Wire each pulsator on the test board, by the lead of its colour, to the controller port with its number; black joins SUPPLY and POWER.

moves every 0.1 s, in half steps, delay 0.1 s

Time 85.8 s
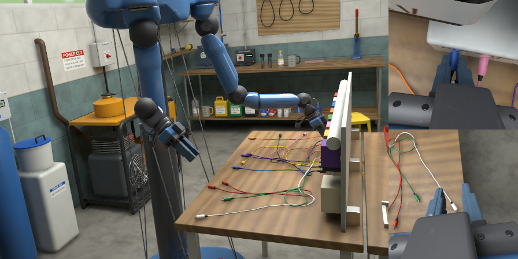C515 R491606557564573477466500406029e452594644 L652653704546587481462500407013e547589723

hold
hold
L498498501500500500515
hold
hold
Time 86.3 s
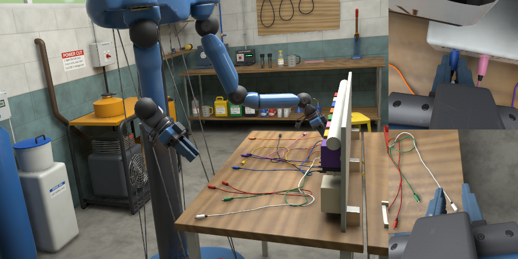C515 R491606557564573477466500406029e452594644 L652653704546587481462500407013e546589723

hold
hold
hold
L498498501500500500506
L488482501499506498500
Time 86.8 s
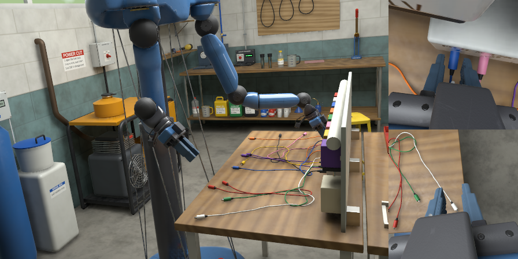C515 R491606558564573477467500406029e452594645 L652653704546587481462500407034e546589723

L472464503501512498500
L450460491502530499500
L431464469500550500500
L421476455498562501500
L419488445500568500500
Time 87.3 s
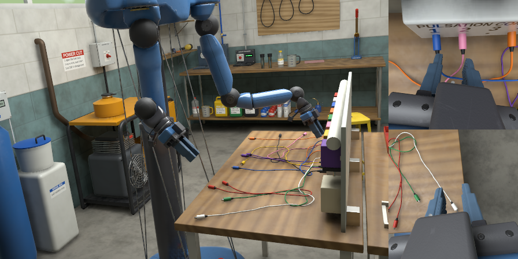C515 R491606558564573477467500406029e452594645 L639644700540586469438501422034e538592724

L419496439500570500500
L417500440501568502500
L417500440499568502500
L415502440498570501500
L416500442500570500500
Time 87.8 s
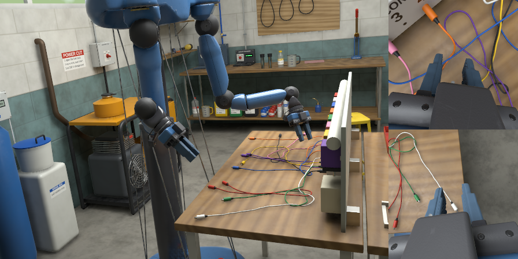C515 R491606557564573477467500406029e452594645 L617643684513587452403500475034e531593724

L416500444501568502500
L416500444499568502500
L417500446498570501500
L417500448500568500500
L417500448501568502500
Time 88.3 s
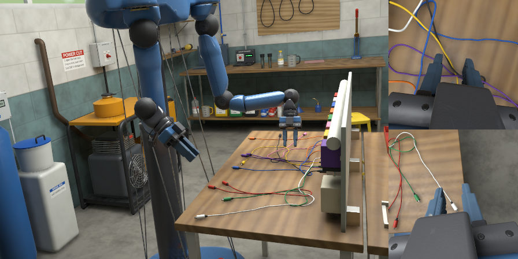C515 R491606557564573477466500406029e452594645 L594643668481587454408501539034e530593722

L420500449501568502500
L420500451500568500500
L419500452500568500500
L422498451498566501500
L425500452501566498500
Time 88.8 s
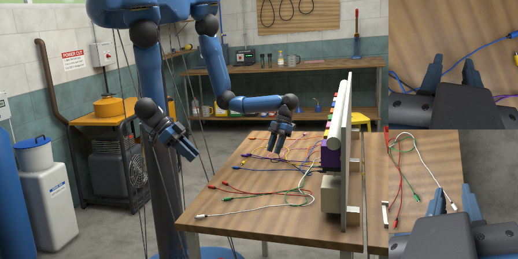C515 R491606557564573477466500406029e452594645 L572644654457587475451500587034e532592716

L427502453502566493500
L430502455503564487500
L434500454501564481500
L434500454498564484500
L431500452497566488500
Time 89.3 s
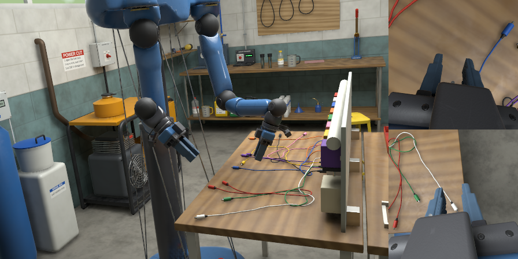C515 R491606557564573477466500406029e452594645 L552644641461592505512500599034e531591706

L431500450496566493500
L431502450497566497500
L429504453500566500500
L428506455503566503500
L435512466509556510500
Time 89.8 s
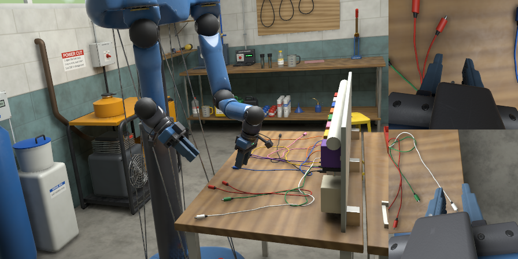C515 R491606557564573477466500406029e452594645 L533645628475594525569499573034e527587692

L445520480516542512500
L465522495516524512500
L483518507513510511500
L494512510508502506500
hold
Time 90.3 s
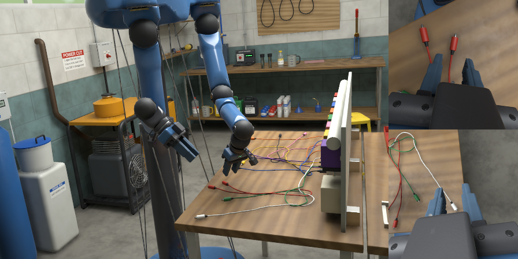C515 R491606557564573477466500406029e452594645 L522650625475586543586500550034e525579676

hold
hold
L494516510
L487534520500502500500
L484546525500504500500
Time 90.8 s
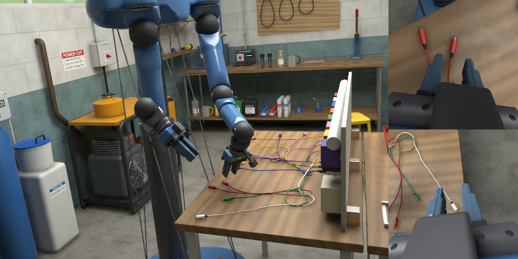C515 R491606557564573477467500406029e452594645 L522653627474586543586500551034e525579677

L484550525
L487544520
L492534515
L496522507
L497512505
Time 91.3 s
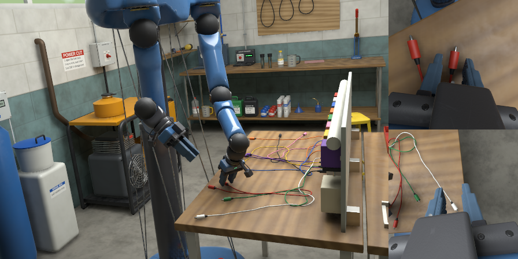C515 R491606558564573477467500406029e452594644 L518664632475586544587500549034e523581679

hold
hold
hold
L501500502500502500466
hold
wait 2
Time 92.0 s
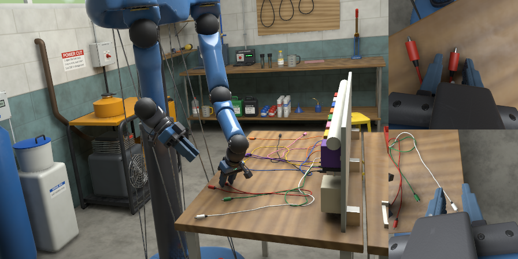C515 R491606557564573477467500406029e452594644 L518665632476587544587500548034e523581679

hold
hold
hold
hold
L500476500500496500500
L503452503500490500500
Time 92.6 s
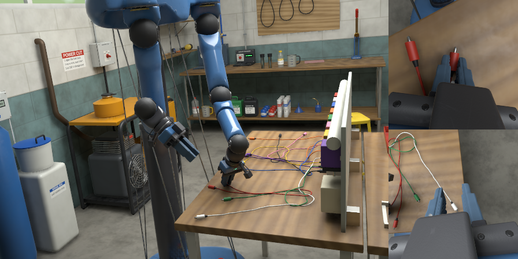C515 R491606557564573477467500406029e452594645 L518664633475586544587500549014e523581679

L518444512500470500500
L534448520500448500500
L546460525500436500500
L555472528500434500500
L560482529502434501500
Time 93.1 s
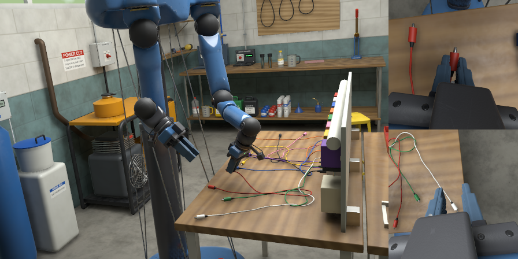C515 R491606558564573477467500406029e452594644 L526652637461587530561500580013e526588693

L560488529502434501500
L560492529500434500500
L560494529499434498500
L562494529502434499500
L564496528500436500500
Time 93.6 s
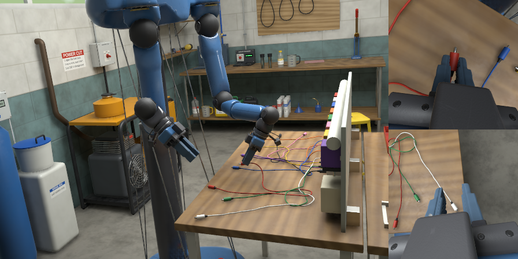C515 R491606557564573477467500406029e452594644 L543649645450587501501500600013e527592709

L566496528500436500500
L566496528500434500500
L568496529501434498500
L568494529501434498500
L568494529500436500500
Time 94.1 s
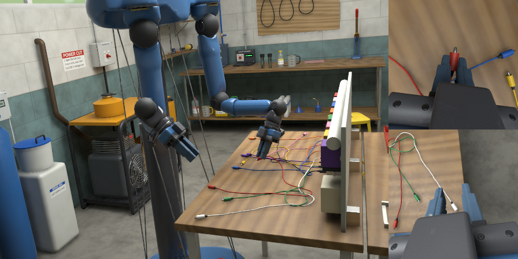C515 R491606557564573477467500406029e452594644 L561647653459587471442500581013e524594720

L569496531500436500500
L571496533502434499500
L573494532501434498500
L572496534499434498500
L572498534500434500500
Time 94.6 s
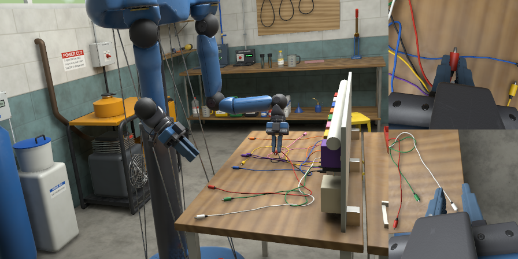C515 R491606557564573477467500406029e452594644 L581646662484587453405500532013e519594725

L570500535502434499500
L572500536502434499500
L573502538500434500500
L573504538499434498500
L571508539501434498500
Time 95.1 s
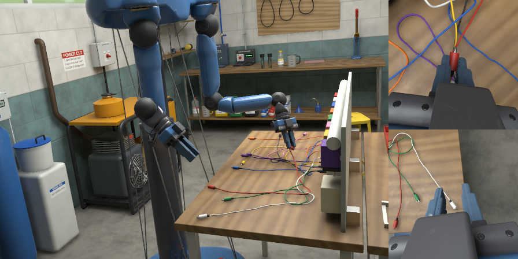C515 R491606557564573477467500406029e452594644 L601646672515587452405499469013e516594726

L569512541502434499500
L571516539500434500500
L572518534500434500500
L571520526502436499500
L571518516502442499500
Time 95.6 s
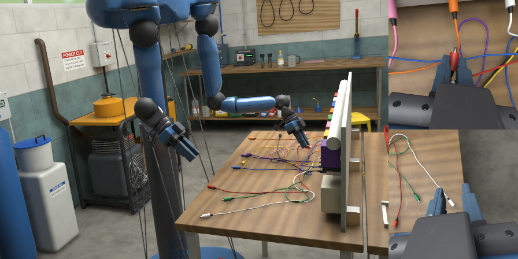C515 R491606558564573477467500406029e452594644 L620650683540587470441499419013e520594725

L560514500500462500500
L545510490500484500500
L525504491500494500500
hold
hold
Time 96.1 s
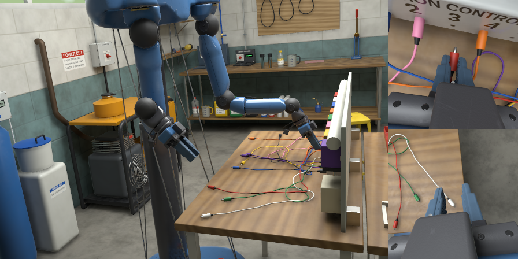C515 R491606557564573477467500406029e452594645 L633654682546587481462500407013e531593721

hold
L516498504499502496500
L533498508
L534498501499502498500
L528498495499500498500
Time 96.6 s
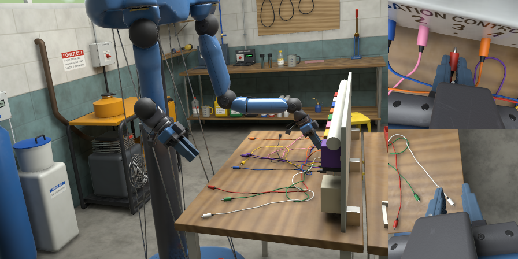C515 R491606557564573477467500406029e452594645 L637653683547586480462500408013e533592720

L521500492
L518498491
L518498491
L522498490
L526496489
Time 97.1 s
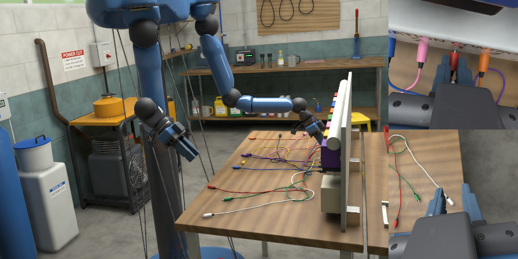C515 R490606558564573477467500406029e452594645 L642653681547586481462500408013e539591718

L530496488
L526496489
L523498492
L510498497
L498500501
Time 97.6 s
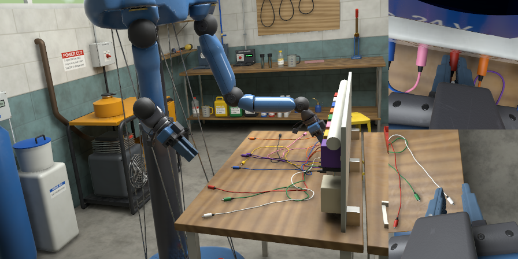C515 R490606558564573477467500406029e452594645 L643653681546587481462500408014e542590717

L496500501
hold
hold
hold
L498500501500502500515
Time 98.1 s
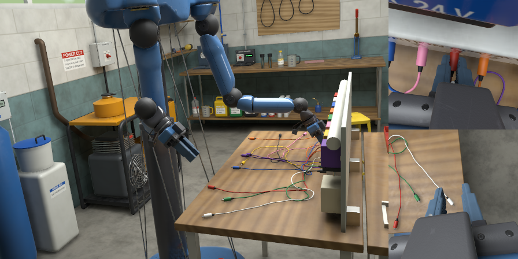C515 R491606557564573477466500406029e452594644 L643653681548586480462500408014e540591718

hold
hold
hold
hold
hold
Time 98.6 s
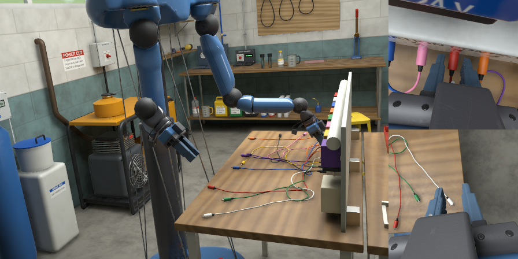C515 R491606557564573477467500406029e452594644 L642653681548586480461500408029e540591718

L498496501500498500506
L488478508500494500500
L476456517500488500500
L464442535500466500500
L456436553500446500500
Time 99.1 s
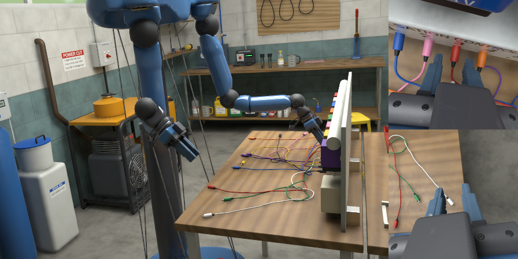C515 R491606557564573477467500406029e452594645 L639647684549586484469500405035e536592719

L454440568500438500500
L457448578501436502500
L460460588501434502500
L463472593500434500500
L462484597500434500500
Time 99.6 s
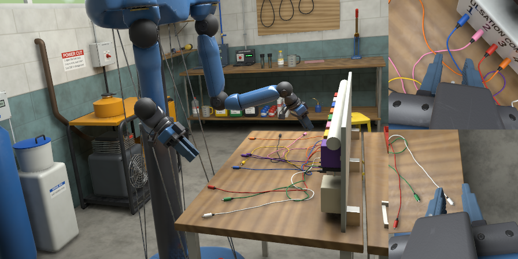C515 R491606557564573477467500406029e452594645 L626633704549586513527500404035e524594723

L463490601501434502500
L464496603500434500500
L463502601500434500500
L465506601501434502500
L467506600501436502500
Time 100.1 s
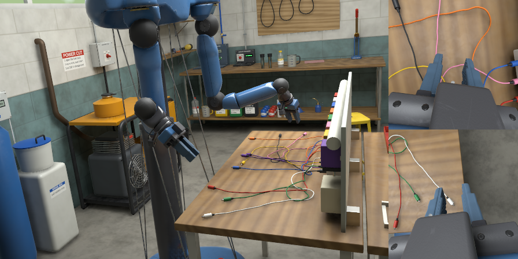C515 R491606557564573477467500406029e452594644 L616631731532586538577499437035e520594725

L466508596501436502500
L467508592500440500500
L473506576502452499500
L480504557502464501500
L488500532500480500500
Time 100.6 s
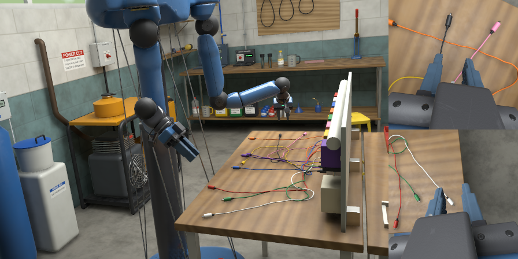C515 R491606558564573477467500406029e452594644 L608633754508587549599500484035e523594726

L497500511500494500500
L500500500
hold
hold
hold
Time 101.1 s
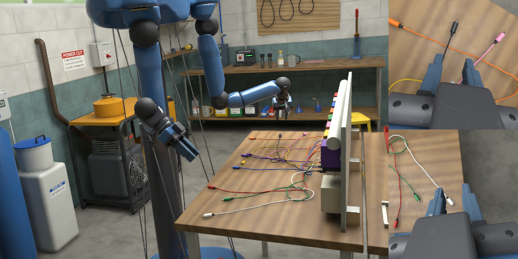C515 R491606557564573477467500406029e452594644 L607633757505586550599500490035e524594726

L502500499
hold
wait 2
B502497497
B506486489
B510471479
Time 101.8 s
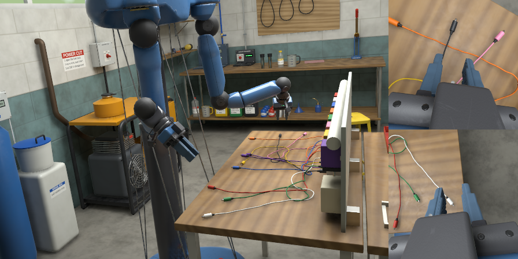C515 R490606557564573476466500406029e452594644 L607633755506587550599500489035e525594725

B514458470
B516450464
B517446461
B516448462
B514455467
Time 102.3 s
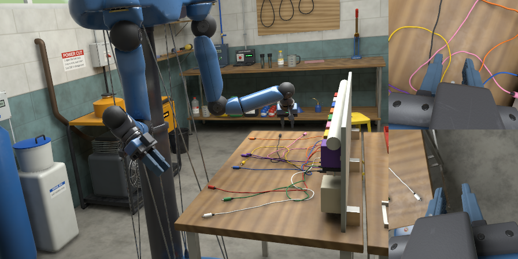C515 R463606529561573469454500411029e438594624 L604633711512586549597500476035e520594696

B511467475
B506482485
hold
hold
hold
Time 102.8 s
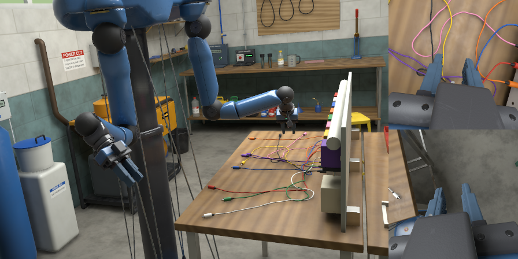C515 R447606518559573465449500414029e427594611 L601633690515586548595500470035e514594677

hold
hold
hold
L499500527 B500500500
L503508565
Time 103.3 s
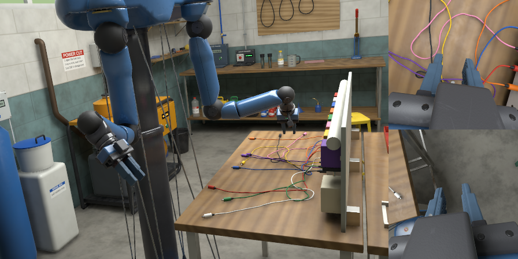C515 R448606518558573465449500414029e427594612 L601633692515586548595500470035e515594677

L506516600
L506518623
L503518628
L502514624
L504512623
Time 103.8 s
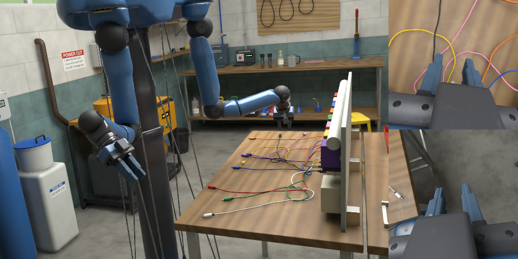C515 R448606520558573465449500414029e427594612 L602638722515587547595500470035e515594680

L505514625
L507518626
L507522626
L508526620
L507528604
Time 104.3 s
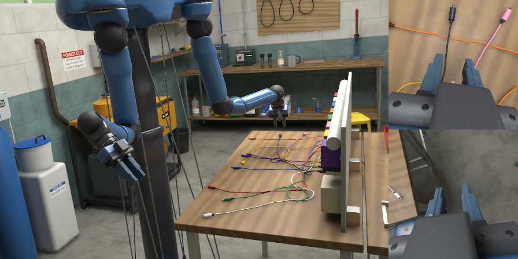C515 R448606519558573465449500414029e427594612 L604643756515587547595500470035e524592688

L507530573
L505530542
L503518518
hold
L502500499
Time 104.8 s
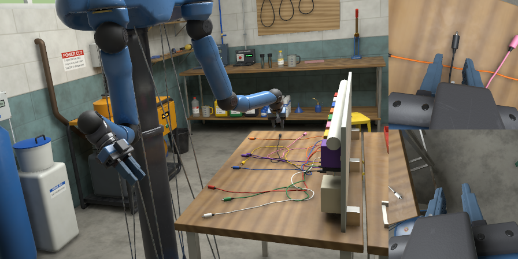C515 R448606519558573465449500414029e427594612 L605650770515587548595500470035e531589696

hold
L502502501
L506516513500498500500
L511534526
L513548534500498500500
L513552534
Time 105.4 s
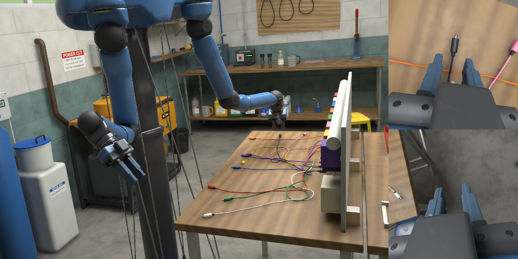C515 R448606519558573465449500414029e427594612 L606654773515587548596500471035e534587699

L509544527
L506532515
L502520508
L499512504
hold
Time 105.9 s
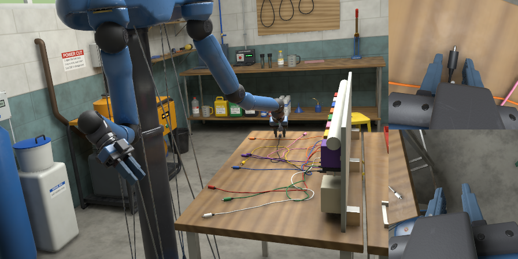C515 R448606519558573465449500414029e427594612 L609665779514587548596500472035e542583706

L500502500
hold
L500502500500500500466
hold
hold
hold
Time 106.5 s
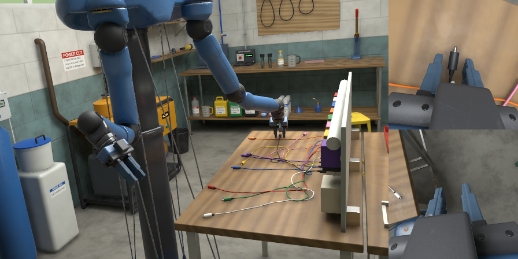C515 R448606519558573465449500414029e427594612 L609665779514586548596500472034e542582706

hold
hold
hold
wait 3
L500476500
L498450492
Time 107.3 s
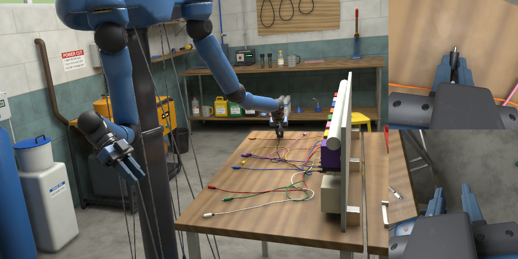C515 R448606519558573465449500414029e427594612 L609665779514586548596500472014e542582706

L493438467
L487442435
L482456410
L480472396
L478486390
